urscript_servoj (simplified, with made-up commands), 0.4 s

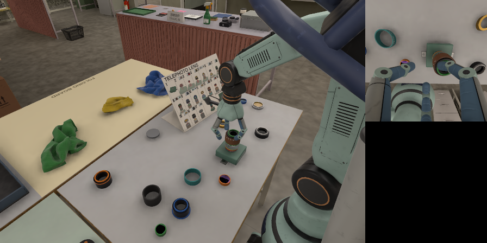R joints 16 -8 129 2 51 101, 292 -85 151, 0 -1 -100, -47 -88 1, 54, tips 0 -34 146, 30 17 146, -30 18 147. Torso joints 270. Base. Camera 38 500 701, 49 -62 -62, -80 -60 -4
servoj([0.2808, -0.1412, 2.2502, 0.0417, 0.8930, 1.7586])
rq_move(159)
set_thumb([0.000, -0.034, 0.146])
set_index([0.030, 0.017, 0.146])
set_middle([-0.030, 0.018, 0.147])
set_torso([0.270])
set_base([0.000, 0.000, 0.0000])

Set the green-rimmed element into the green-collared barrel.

servoj([-0.0469, -0.1493, 2.2687, -0.0033, 0.8816, 1.8566])
rq_move(191)
set_thumb([0.000, -0.026, 0.144])
set_index([0.020, 0.011, 0.143])
set_middle([-0.018, 0.010, 0.143])
set_base([0.000, 0.000, -0.0001])
